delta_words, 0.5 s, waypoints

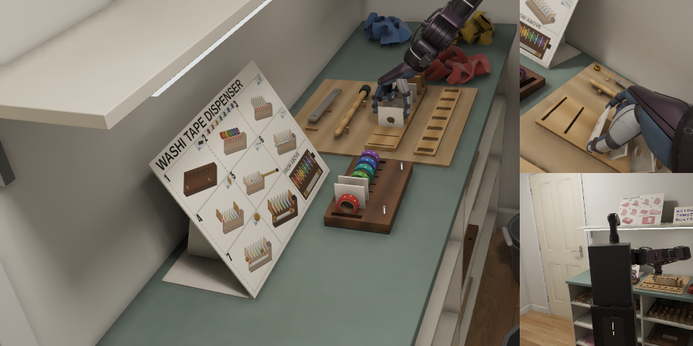R 211 722 1364, -11 97 -23, -91 0 42, 41, tips 13 2 105, 13 75 106, 6 37 62, -8 34 56, -18 33 50. Base. Camera 785, -7 53 85, 99 14 0

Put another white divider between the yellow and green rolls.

R down 8 tipaway 0 close 19t500512499i501484499m500500497r500500498l501500498
